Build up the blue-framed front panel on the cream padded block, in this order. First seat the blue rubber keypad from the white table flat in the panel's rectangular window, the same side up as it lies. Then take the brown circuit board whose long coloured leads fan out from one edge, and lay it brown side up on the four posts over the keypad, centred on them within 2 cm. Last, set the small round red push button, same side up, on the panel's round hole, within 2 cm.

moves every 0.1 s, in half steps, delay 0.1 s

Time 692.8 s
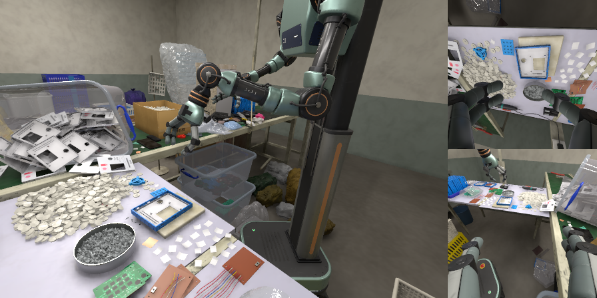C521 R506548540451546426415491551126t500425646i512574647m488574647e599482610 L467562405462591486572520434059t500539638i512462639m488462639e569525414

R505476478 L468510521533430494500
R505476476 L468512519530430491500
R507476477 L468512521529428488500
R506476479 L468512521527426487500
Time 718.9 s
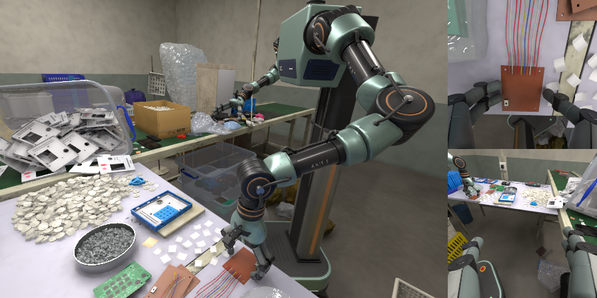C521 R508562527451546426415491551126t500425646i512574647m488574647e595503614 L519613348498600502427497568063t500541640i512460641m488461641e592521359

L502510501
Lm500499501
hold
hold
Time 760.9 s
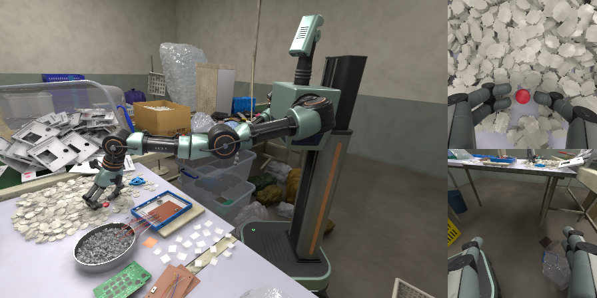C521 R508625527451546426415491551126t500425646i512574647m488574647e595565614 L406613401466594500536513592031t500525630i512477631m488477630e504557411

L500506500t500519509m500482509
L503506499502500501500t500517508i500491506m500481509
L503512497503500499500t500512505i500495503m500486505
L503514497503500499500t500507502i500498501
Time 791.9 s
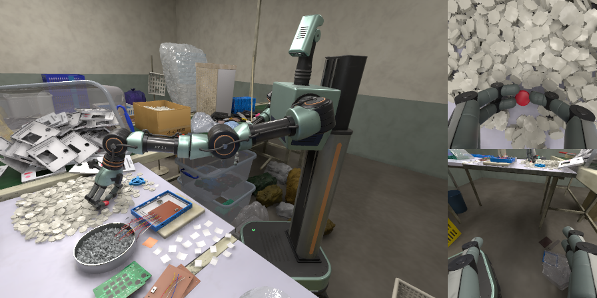C521 R508625527451546426415491551126t500425646i512574647m488574647e595565614 L406613400467594497529513595015t500518630i512488630m488484631e504557412

L506462500
L511458500500502500500
L522466500501504503500
L534482501500506504500
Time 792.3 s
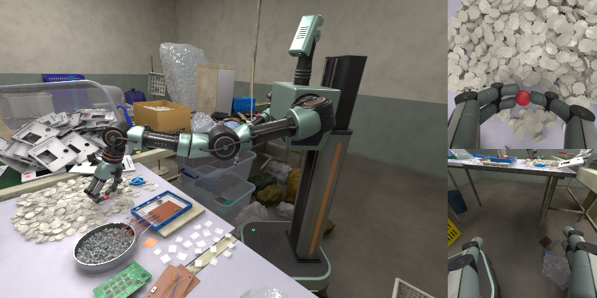C521 R508625527451546426415491551126t500425646i512574647m488574647e595565614 L406606400467594497530513595015t500518630i512488630m488484631e505559411

L541490500500506506500
L541490500500506506500
L549492501498508506500t500497499i500501500
L568496502498512506500m500505498
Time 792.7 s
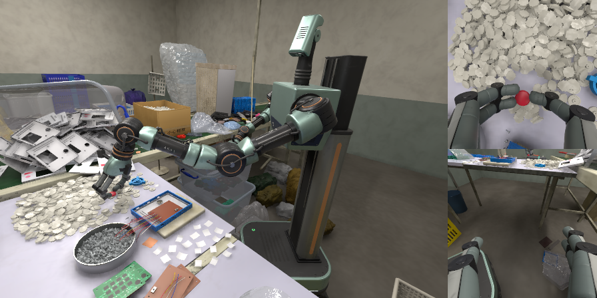C521 R508625527451546426415491551126t500425646i512574647m488574647e595565614 L414603400462593499533515593015t500518630i512488630m488484631e511573410

L587498503498514504500t500496498i500502499
L598498503500516500500m500506498
L601498502500516494500
L594500502502516490500
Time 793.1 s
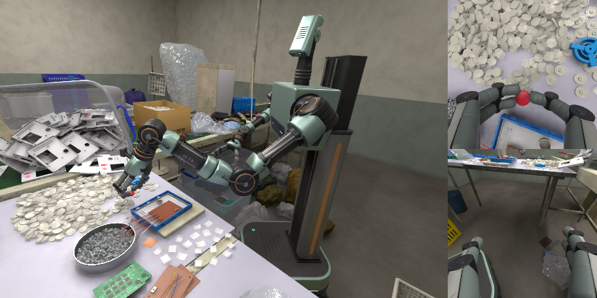C521 R508625527451546426415491551126t500425646i512574647m488574647e595565614 L431603401459591501541517589014t500518630i512489630m488484631e523589406

L585502503501514487500
L566506501502510490500
L545512501503504493500m500505497
L522516498t500497499i500500501
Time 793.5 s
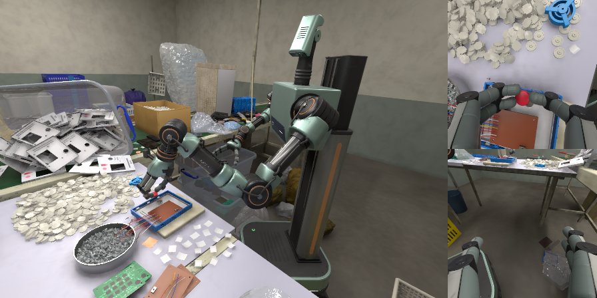C521 R508625527451546426415491551126t500425646i512574647m488574647e595565614 L448603402465594505551514585014t500518630i512490629m488484632e532596400

L509516499i500499501m500505498
hold
hold
L500498500t500498499
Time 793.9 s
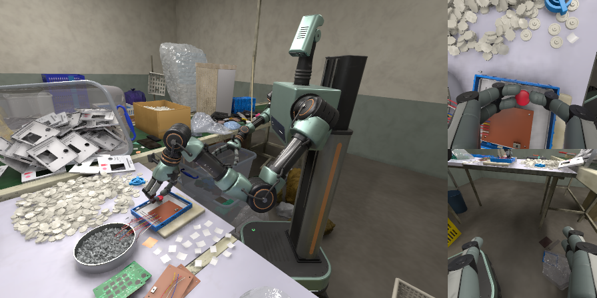C521 R508625527451546426415491551126t500425646i512574647m488574647e595565614 L451607402467594506551513585014t500518630i512489630m488484632e535597398

Lm500504498
Li500499500
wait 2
L500498500
hold
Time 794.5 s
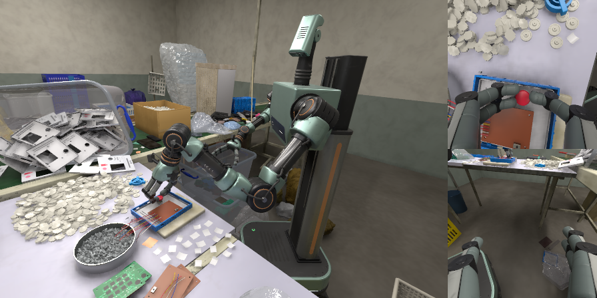C521 R508625527451546426415491551126t500425646i512574647m488574647e595565614 L451607402467594506551512585015t500518630i512488630m488484632e535597399

hold
hold
hold
hold
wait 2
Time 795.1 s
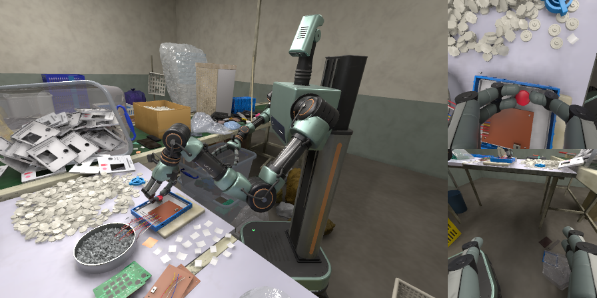C521 R508625527451546426415491551126t500425646i512574647m488574647e595565614 L451607402467594506551512585015t500518630i512488630m488484632e535597399

L501500498
L503504499
L503506497
L503506497
L503504499
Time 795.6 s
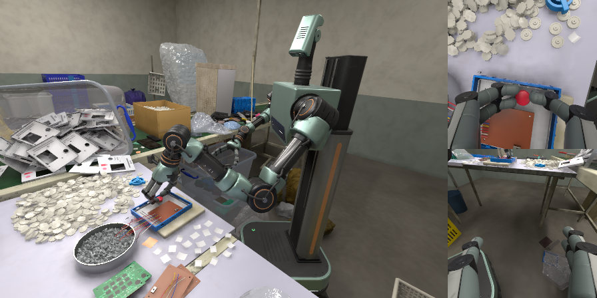C521 R508625527451546426415491551126t500425646i512574647m488574647e595565614 L451608402467594506551513585015t500518630i512488630m488484632e535598398

L502504501
hold
L503502499
hold
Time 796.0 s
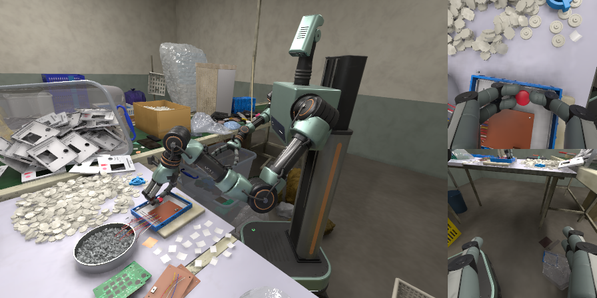C521 R508625527451546426415491551126t500425646i512574647m488574647e595565614 L451609402467594506551512585015t500518630i512488630m488484632e536598399

hold
L500500500
hold
hold
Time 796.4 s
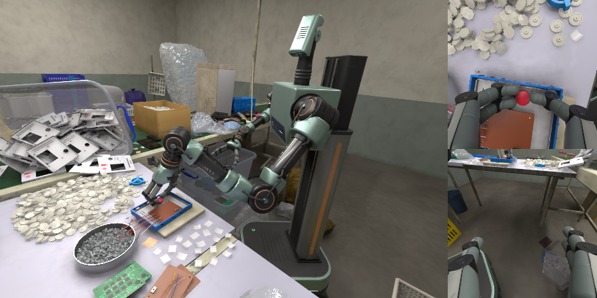C521 R508625527451546426415491551126t500425646i512574647m488574647e595565614 L451609402467594506551512585015t500518630i512488630m488484632e536598399

L503500499
hold
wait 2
Lt500499499m500502499
Lt500501500m500499500
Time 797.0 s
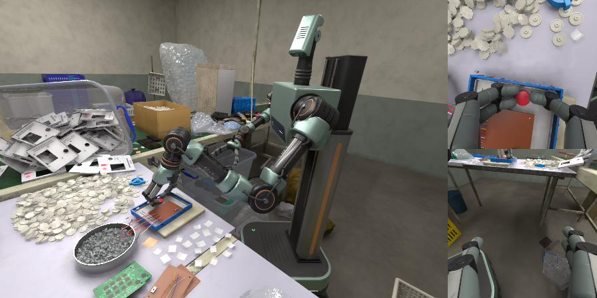C521 R508625527451546426415491551126t500425646i512574647m488574647e595565614 L451609402467594506551512585015t500518630i512488630m488484632e536598399

Lt500502500i500498500m500498500
Lt500503500i500496500m500496500
Lt500506500i500491500m500493500
Li500490500m500494499
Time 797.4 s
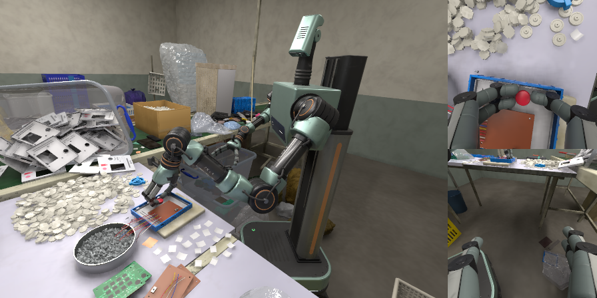C521 R508625527451546426415491551126t500425646i512574647m488574647e595565614 L451609402467594506551512585019t500521630i512486630m488482632e536598399

hold
Lt500501499
hold
hold
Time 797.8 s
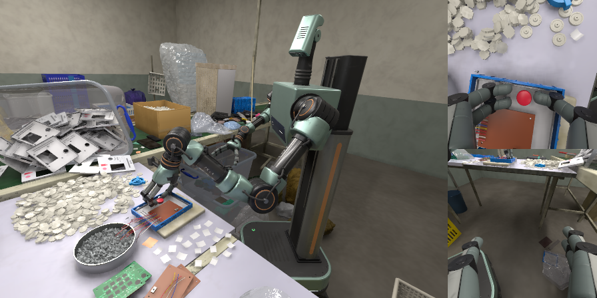C521 R508625527451546426415491551126t500425646i512574647m488574647e595565614 L451609402467594506551512585030t500524629i512477630m488477631e536598399

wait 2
L500496500t500500501
L500494500
L502492501
L503490499
L503484499
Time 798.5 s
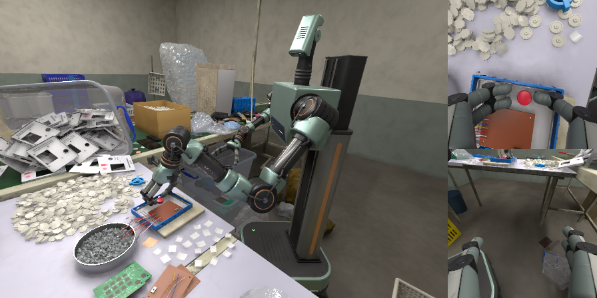C521 R508625527451546426415491551126t500425646i512574647m488574647e595565614 L451608402467594506551512585030t500524630i512477630m488477631e536598399

L503476499
L503458499497500507500
L502440501491500516500
L504420502486498529500
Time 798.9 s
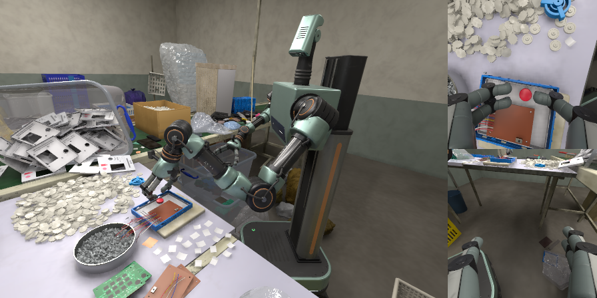C521 R508625527451546426415491551126t500425646i512574647m488574647e595565614 L451602402464593504551516585030t500524630i512477630m488477631e534597398

L506402502483496541500
L508404501482496544500
L506418500485496537500
L504446502490498524500
